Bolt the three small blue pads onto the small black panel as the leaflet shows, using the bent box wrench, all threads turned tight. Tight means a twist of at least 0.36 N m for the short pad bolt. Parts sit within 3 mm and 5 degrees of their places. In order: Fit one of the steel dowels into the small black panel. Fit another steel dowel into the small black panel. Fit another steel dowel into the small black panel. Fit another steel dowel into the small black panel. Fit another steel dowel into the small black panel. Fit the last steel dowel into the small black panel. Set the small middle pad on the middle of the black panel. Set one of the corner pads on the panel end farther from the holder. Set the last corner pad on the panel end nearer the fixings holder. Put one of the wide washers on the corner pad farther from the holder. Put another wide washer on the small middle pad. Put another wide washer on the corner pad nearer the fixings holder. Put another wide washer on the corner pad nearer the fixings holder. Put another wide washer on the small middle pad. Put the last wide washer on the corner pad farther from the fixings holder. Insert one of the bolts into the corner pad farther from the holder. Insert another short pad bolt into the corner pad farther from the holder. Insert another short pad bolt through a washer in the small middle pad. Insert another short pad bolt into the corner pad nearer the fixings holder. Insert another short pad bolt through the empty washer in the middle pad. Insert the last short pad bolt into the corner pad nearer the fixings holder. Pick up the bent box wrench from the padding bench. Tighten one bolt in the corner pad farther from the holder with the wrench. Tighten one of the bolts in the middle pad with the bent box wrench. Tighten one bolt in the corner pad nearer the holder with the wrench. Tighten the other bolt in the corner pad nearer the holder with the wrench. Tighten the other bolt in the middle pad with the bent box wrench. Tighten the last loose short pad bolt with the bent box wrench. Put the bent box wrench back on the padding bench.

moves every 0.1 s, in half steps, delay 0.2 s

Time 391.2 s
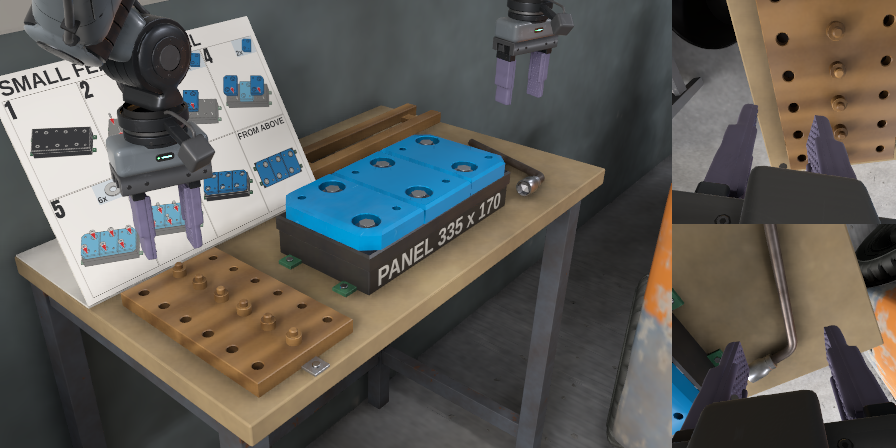C529 R575602540499600500586500552059e628509485 L454603423500600500589500546040e465499354

hold
hold
hold
hold
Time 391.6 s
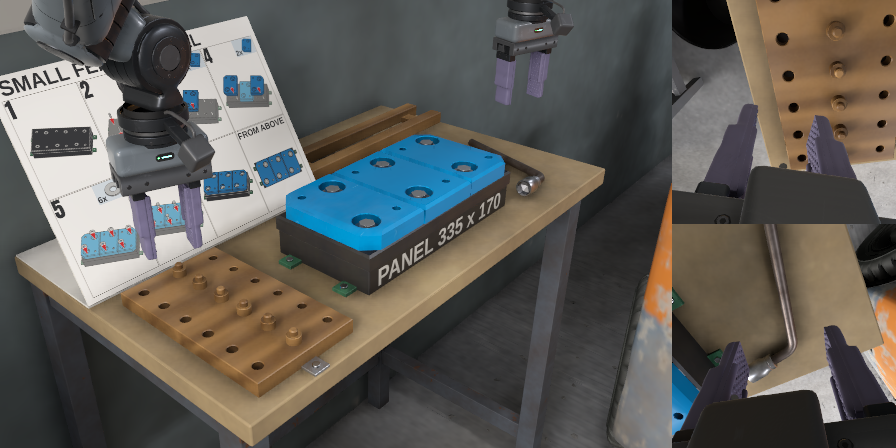C529 R575602540499600500586500552059e628509485 L454603423500600500589500546040e465499354

done
